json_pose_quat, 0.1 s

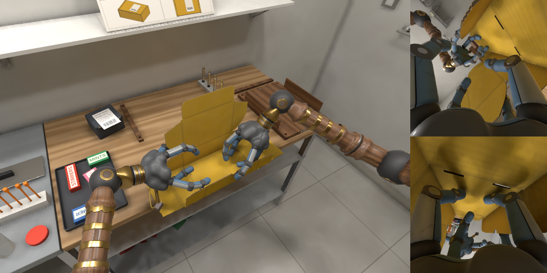R 701 -59 885, 1 58 -81, -87 40 28, 122, tips 0 -52 178, 31 -2 178, 1 89 181, -30 0 179. L 715 117 962, 3 -95 -31, -5 31 -95, 55, tips 0 32 179, 89 0 179, 0 -42 179, -94 -1 178. Base. Camera 263 338 1607, 60 -36 -72, -49 -87 3
{"right": {"position": [0.701, -0.059, 0.885], "rotation": [0.159, -0.480, 0.822, 0.262], "gripper": 0.122, "thumb": [0.000, -0.052, 0.178], "index": [0.031, -0.002, 0.178], "middle": [0.001, 0.089, 0.181], "ring": [-0.030, 0.000, 0.179]}, "left": {"position": [0.715, 0.117, 0.962], "rotation": [0.002, 0.031, -0.808, 0.588], "gripper": 0.055, "thumb": [0.000, 0.032, 0.179], "index": [0.089, 0.000, 0.179], "middle": [0.000, -0.042, 0.179], "ring": [-0.094, -0.001, 0.178]}, "base": [0.000, 0.000, 0.000]}

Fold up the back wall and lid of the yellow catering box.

{"right": {"position": [0.701, -0.058, 0.876], "rotation": [0.146, -0.474, 0.824, 0.273], "gripper": 0.126, "thumb": [0.000, -0.064, 0.181], "index": [0.035, -0.004, 0.180], "middle": [0.000, 0.082, 0.182], "ring": [-0.029, 0.000, 0.178]}, "left": {"position": [0.708, 0.116, 0.939], "rotation": [-0.009, 0.018, -0.818, 0.574], "middle": [0.000, -0.043, 0.179], "ring": [-0.087, 0.001, 0.180]}}
